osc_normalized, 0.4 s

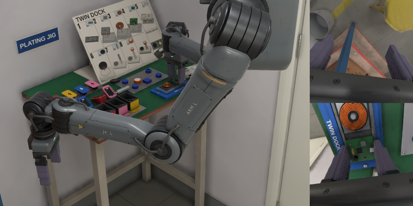R 220 -598 858, 0 0 -100, 77 -64 0, 44. L 540 103 919, 0 0 -100, 0 100 0, 94. Base. Camera 111 1174 1783, 10 -86 -51, -99 -10 -3

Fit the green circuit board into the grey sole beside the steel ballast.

[-0.001, 0.000, -0.023, 0.000, 0.000, 0.000, -0.21, 0.000, 0.000, 0.000, 0.000, 0.000, 0.000, -1.00, 0.000, 0.000, 0.000]
